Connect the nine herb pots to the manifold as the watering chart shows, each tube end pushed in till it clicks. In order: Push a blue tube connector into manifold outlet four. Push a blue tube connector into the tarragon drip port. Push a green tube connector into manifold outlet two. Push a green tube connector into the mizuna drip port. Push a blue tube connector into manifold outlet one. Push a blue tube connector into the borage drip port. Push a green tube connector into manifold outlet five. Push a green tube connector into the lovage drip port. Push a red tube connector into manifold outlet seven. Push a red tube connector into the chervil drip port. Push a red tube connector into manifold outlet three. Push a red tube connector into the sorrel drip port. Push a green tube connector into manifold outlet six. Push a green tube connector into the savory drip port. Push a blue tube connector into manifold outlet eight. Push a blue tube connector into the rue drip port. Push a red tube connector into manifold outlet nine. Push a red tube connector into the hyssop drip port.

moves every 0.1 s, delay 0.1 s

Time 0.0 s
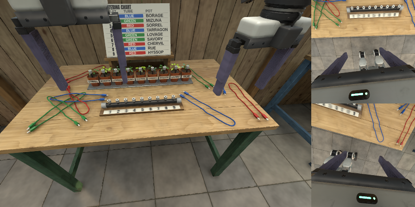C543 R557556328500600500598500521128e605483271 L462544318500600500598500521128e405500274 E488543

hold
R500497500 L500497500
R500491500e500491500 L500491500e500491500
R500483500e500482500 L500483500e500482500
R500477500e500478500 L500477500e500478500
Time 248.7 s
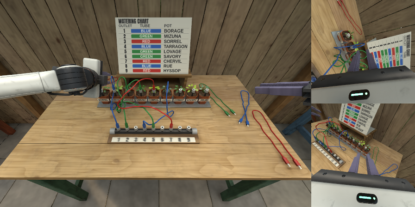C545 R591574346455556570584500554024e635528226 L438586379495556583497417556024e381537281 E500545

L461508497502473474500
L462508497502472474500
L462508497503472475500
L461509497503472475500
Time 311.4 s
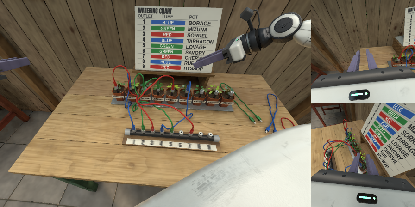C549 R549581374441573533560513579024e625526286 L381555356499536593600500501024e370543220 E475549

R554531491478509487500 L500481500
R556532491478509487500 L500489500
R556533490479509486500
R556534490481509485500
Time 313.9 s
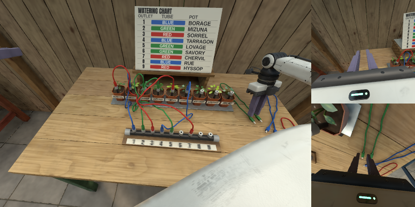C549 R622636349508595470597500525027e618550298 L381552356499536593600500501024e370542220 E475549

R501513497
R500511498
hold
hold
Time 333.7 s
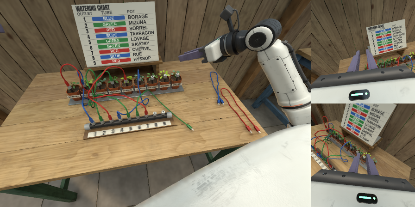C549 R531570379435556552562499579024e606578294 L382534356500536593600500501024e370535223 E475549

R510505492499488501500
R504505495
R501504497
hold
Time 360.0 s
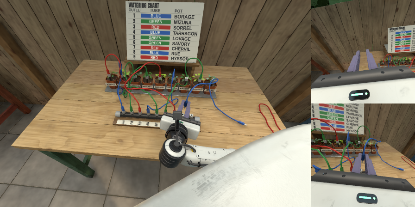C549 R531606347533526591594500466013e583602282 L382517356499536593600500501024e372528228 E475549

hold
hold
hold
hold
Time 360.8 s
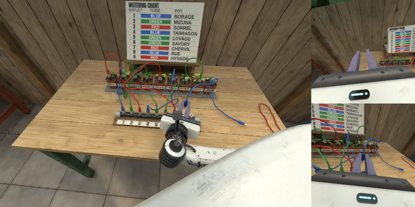C549 R531606347533526591594500466013e583602282 L382517356499536593600500501024e372528228 E475549

hold
hold
hold
hold
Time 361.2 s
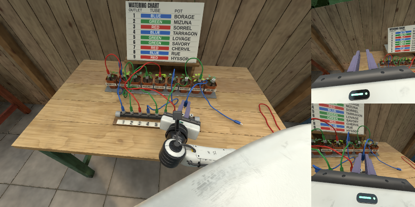C549 R531606347533526591594500466013e583602282 L382517356499536593600500501024e372528228 E475549

hold
hold
hold
hold
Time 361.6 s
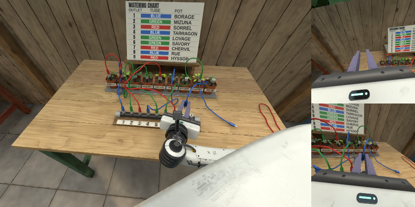C549 R531606347533526591594500466013e583602282 L382517356499536593600500501024e372528228 E475549

hold
R500508501e500503491
R500517502e500506483
R500521502e500507479
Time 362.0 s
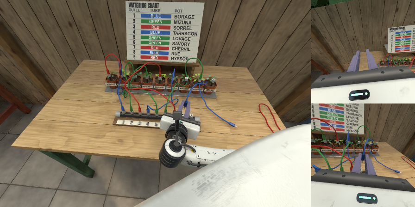C549 R531609348533526591594500465013e583603278 L382517356499536593600500501024e372528228 E475549

R500522501e500507479
R500519500e499506480
R500515499e498505482
R500511499e499503488
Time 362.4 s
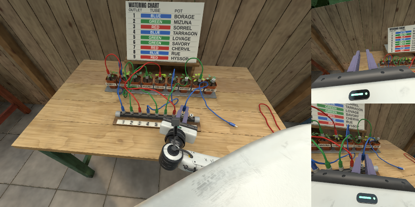C549 R531618348533526591594500465013e582606270 L381517356499536593600500501024e372528228 E475549

R500507500
R500503501
R500501500
hold
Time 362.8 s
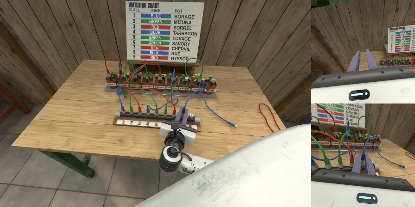C549 R531620348533526591594500466013e582606268 L382517356499536593600500501024e372528228 E475549

hold
hold
hold
R500500500
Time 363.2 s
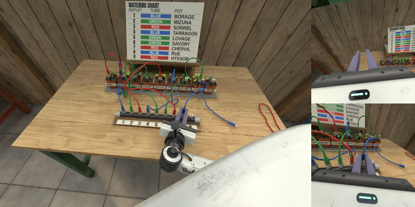C549 R531620348533526591594500466013e582606268 L382517356499536593600500501024e372528228 E475549

R500502500
R500503500
R500504500
R499504500
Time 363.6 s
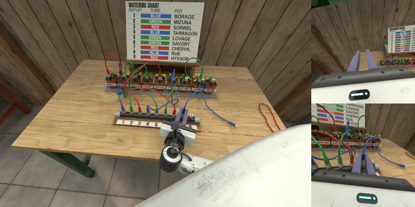C549 R531621348533526591594500465014e582606268 L382517356499536593600500501024e372528228 E475549

R499504499
R499504500
hold
R499503500
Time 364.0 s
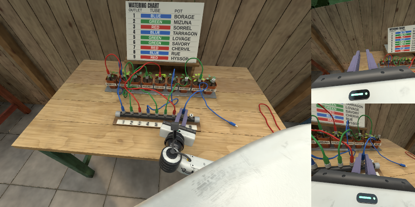C549 R531622348534525591594500465013e581606268 L382517356499536593600500501024e372528228 E475549

hold
hold
R500504500
hold
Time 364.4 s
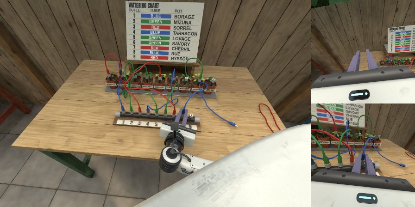C549 R531622348534525591594500465013e582606268 L382517356499536593600500501024e372528228 E475549

R500505500
hold
R500504500
hold
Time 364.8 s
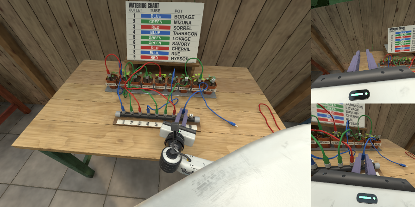C549 R531622348533525591594500465013e582606268 L382517356499536593600500501024e372528228 E475549

R500504499
hold
R499504499
hold
R498505500
hold
R498504500498500500500
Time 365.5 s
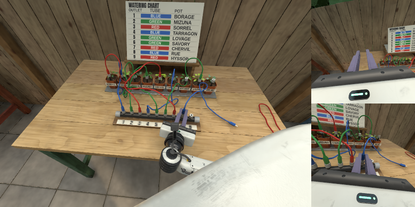C549 R531622348534524591594500465013e581607268 L382516356499536593600500501024e372528228 E475549

R499504500
R500504500499500501500
R500504500499501501500
hold
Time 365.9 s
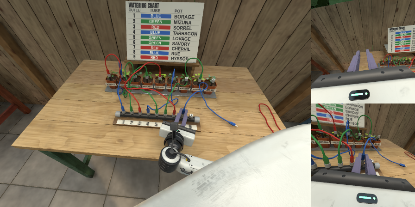C549 R531622348534524591593500464013e581607268 L382517356499536593600500501024e372528228 E475549

R500504500
R500504501
R501504502
hold
R502504501
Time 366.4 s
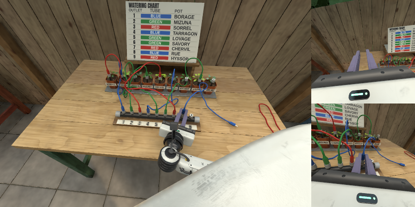C549 R531622348535525590593500464013e581607268 L382516356499536593600500501024e372528228 E475549

R503504502
hold
R504504501
R504504500
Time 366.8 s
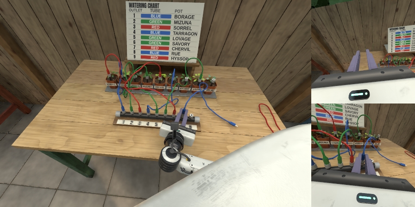C549 R532622348534525590593501464013e581607268 L382517356499536593600500501024e372528228 E475549

hold
R504504499
hold
R504504498
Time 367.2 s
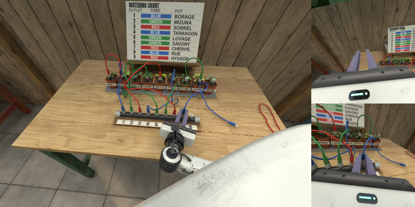C549 R532622348534525591594502465013e582607268 L382517356499536593600500501024e372528228 E475549

R503504497
hold
R502505497498502499500
R501505497
R500505497
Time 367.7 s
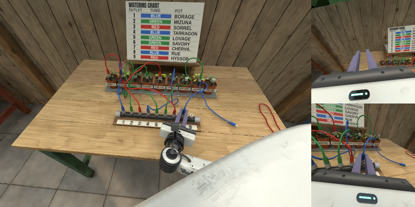C549 R532622348535524591593501464013e581607268 L382517356499536593600500501024e372528228 E475549

hold
R499505498
hold
R498505499
